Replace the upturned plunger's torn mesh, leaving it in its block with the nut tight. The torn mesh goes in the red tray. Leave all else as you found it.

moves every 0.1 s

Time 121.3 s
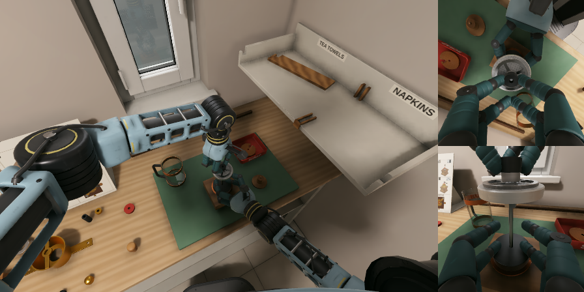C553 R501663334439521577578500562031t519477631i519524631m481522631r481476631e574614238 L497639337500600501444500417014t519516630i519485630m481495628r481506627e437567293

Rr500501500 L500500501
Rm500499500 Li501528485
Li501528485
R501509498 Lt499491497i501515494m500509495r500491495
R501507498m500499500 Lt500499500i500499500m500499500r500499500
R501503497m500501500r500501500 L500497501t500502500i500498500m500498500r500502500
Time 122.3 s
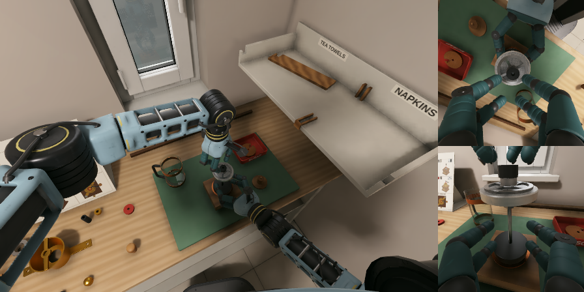C553 R505661328439523576578501562058t519461632i519536632m481538631r481463631e577613233 L496634336500600501443501418031t519525631i519477631m481483629r481516629e435565292

R525483465495500495500t500468499i500535499m500536499r500464499 L473468478510500495500t499520500i500480500m500474502r500526502
R523480469490500491500t500479499m500522499r500477499 L462469470514500493500t500529501i500470501m500466502r500534502
R519479474486499488500t500489499m500509500r500491500 L454470465515500491500t500532501i500463500m500460501r500540501
R516477478483499486500 L454472464515500490500t500522500i500471500r500531500
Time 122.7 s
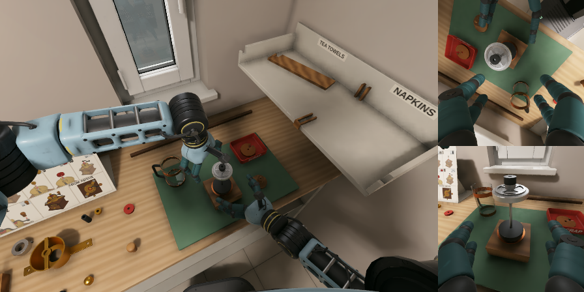C553 R512655319442538572578500563112t519434631i519565631m481566631r481434631e587606225 L485623328508598517443519420095t519557632i519446633m481447633r481553632e414561290

R515476480482500486500t500499500 L458476467513500491500t500514499
R514477481483500486500 L468481473511500493500
R513479483485500487500 L477486480508500496500m500497499
R510483486488499490500 L487492487
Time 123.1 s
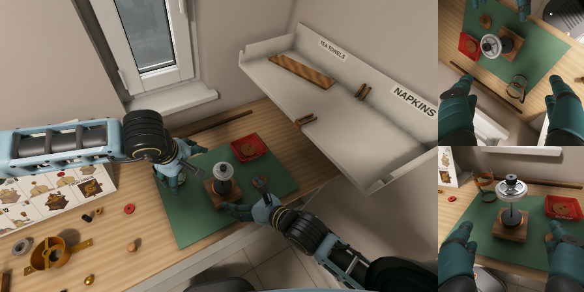C553 R518648313449559563578500563112t519434631i519566631m481566631r481434631e595600223 L475617320516594529446533423112t519567631i519434631m481435631r481566631e395558279

R507488490491500493500 L493496493502500499500
R505493494494500495500e508496507
L499500499
hold
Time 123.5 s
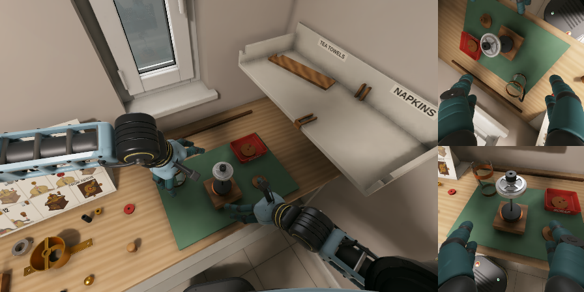C553 R519646311452566558578500563112t519434631i519566631m481566631r481434631e598598225 L473616319517594530446534423112t519567631i519434631m481434631r481566631e393558277

hold
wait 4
L500499498
hold
hold
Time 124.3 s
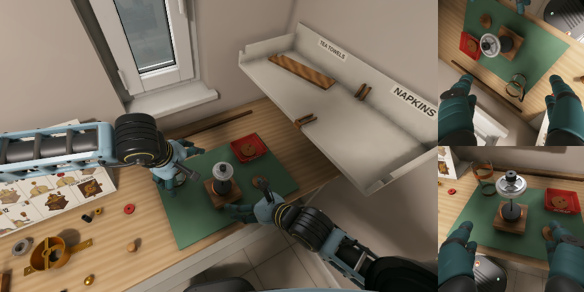C553 R519646311453566558578500563112t519434631i519566631m481566631r481434631e598598225 L473616319517594530446534423112t519567631i519434631m481434631r481566631e393558277

L500500498
hold
hold
hold
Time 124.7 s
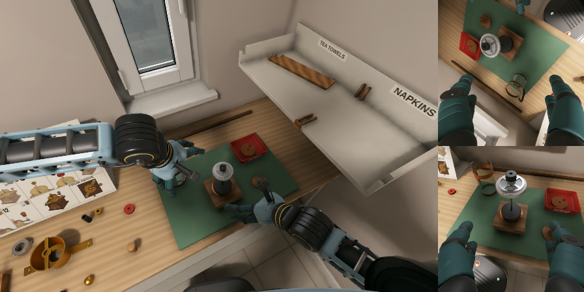C553 R519646311453566558578500563112t519434631i519566631m481566631r481434631e598598225 L474616319517594530446534423112t519567631i519434631m481434631r481566631e393558277

hold
hold
hold
hold
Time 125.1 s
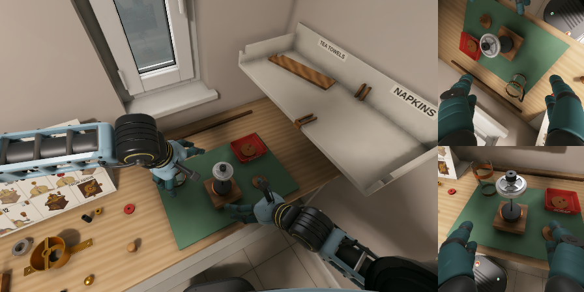C553 R519646311453566558578500563112t519434631i519566631m481566631r481434631e598598225 L474616319517594530446534423112t519567631i519434631m481434631r481566631e393558277

done
